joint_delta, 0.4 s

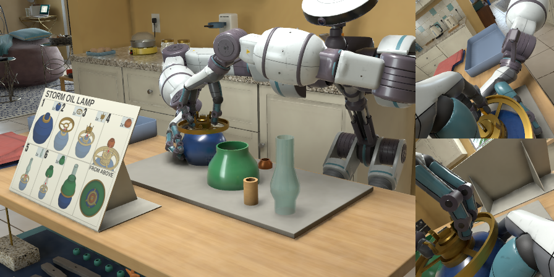R joints 3 91 20 134 -144 15 -59, 640 -240 916, 25 86 -45, 96 -27 1, 119, tips 22 -20 149, 30 133 152, 6 124 155. L joints 134 18 -81 99 102 -62 -6, 641 -220 1006, 1 -1 -100, -4 100 -1, 48, tips 29 -24 153, 34 -92 155, 7 -92 154. Torso joints 274. Camera 1973 731 1418, -79 -55 -28, -56 82 -4

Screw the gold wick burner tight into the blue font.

R512507488494542490467500t500500499i500501500m500501500 L497496503493510491481501t500501500i500499500m500499500
